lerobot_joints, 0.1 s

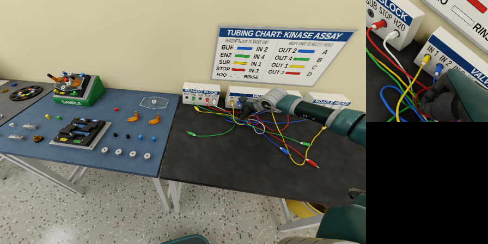R joints 96 76 -112 91 -111 41 -135, 577 -432 27, 3 8 -100, 96 -27 1, 0, tips 15 41 126, 17 54 126, 6 44 74, -10 40 66, -21 39 60. Torso joints 655. Base. Head -12 46. Camera 131 -21 527, 68 -14 -72, -20 -98 0
{"j1.pos": 96.0, "j2.pos": 75.9, "j3.pos": -111.7, "j4.pos": 91.1, "j5.pos": -111.2, "j6.pos": 41.0, "j7.pos": -135.4, "grip.pos": 0, "thumb_x.pos": 15.1, "thumb_y.pos": 40.8, "thumb_z.pos": 125.5, "index_x.pos": 16.7, "index_y.pos": 53.9, "index_z.pos": 126.3, "middle_x.pos": 5.9, "middle_y.pos": 43.7, "middle_z.pos": 73.9, "ring_x.pos": -9.8, "ring_y.pos": 39.9, "ring_z.pos": 66.2, "little_x.pos": -21.5, "little_y.pos": 39.0, "little_z.pos": 60.1, "t1.pos": 655.1, "forward.pos": 0.0, "left.pos": 0.0, "turn_left.pos": 0.0, "pan.pos": -11.6, "tilt.pos": 46.1}

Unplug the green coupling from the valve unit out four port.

{"j1.pos": 95.9, "j2.pos": 75.8, "j3.pos": -111.7, "j4.pos": 91.1, "j5.pos": -111.2, "j6.pos": 40.9, "j7.pos": -135.4, "grip.pos": 0, "thumb_x.pos": 19.2, "thumb_y.pos": 72.6, "thumb_z.pos": 108.0, "index_x.pos": 23.3, "index_y.pos": 20.2, "index_z.pos": 107.7, "middle_x.pos": 5.9, "middle_y.pos": 43.7, "middle_z.pos": 71.0, "ring_x.pos": -9.8, "ring_y.pos": 39.9, "ring_z.pos": 63.2, "little_x.pos": -20.4, "little_y.pos": 39.0, "little_z.pos": 57.1, "t1.pos": 655.0, "forward.pos": 0.0, "left.pos": 0.2, "turn_left.pos": 0.0, "pan.pos": -11.6, "tilt.pos": 46.1}
